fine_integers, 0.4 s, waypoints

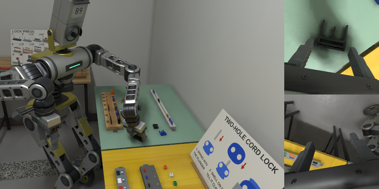R 381 -410 222, 0 0 -100, -98 17 0, 70. L 496 34 26, 3 39 -92, 100 -6 0, 69. Base. Camera 995 -867 790, -43 78 -45, 86 51 7
38056,-40987,22226,20184,-24055,78,7000,49585,3401,2575,-20702,-19410,-4232,6941,0,0,0

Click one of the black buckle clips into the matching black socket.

38059,-40994,22220,20168,-24035,82,7000,49556,3858,1521,-20577,-19544,-4207,6941,1,2,-6
